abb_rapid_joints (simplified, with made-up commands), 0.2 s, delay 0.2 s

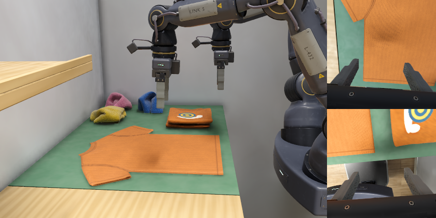R joints -8 3 10 109 -20 76 25, 354 -191 968, -1 0 -100, 0 -100 0, 84. L joints -24 34 -3 72 -18 80 25, 526 98 974, 4 0 -100, 0 -100 0, 85. Torso joints 402. Base. Camera 404 1041 1192, 12 -96 -25, -99 -12 -2
T_ROB_R: MoveAbsJ [-8.0,3.2,10.0,108.9,-20.4,75.7,24.7], v10, fine, tool0;
T_ROB_R: g_MoveTo 84.2;
T_ROB_L: MoveAbsJ [-23.6,34.0,-3.2,71.9,-18.0,79.5,24.5], v10, fine, tool0;
T_ROB_L: g_MoveTo 85.0;
Set_torso [402.0];
Set_base [0.0,0.0,0.0];

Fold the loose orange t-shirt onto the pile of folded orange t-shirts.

T_ROB_R: MoveAbsJ [-15.7,12.1,14.9,108.1,-21.5,71.8,39.5], v300, fine, tool0;
T_ROB_R: g_MoveTo 67.2;
T_ROB_L: MoveAbsJ [-19.1,35.3,-4.2,71.4,-19.0,74.6,19.9], v150, fine, tool0;
T_ROB_L: g_MoveTo 67.0;
Set_base [-0.2,0.1,0.0];
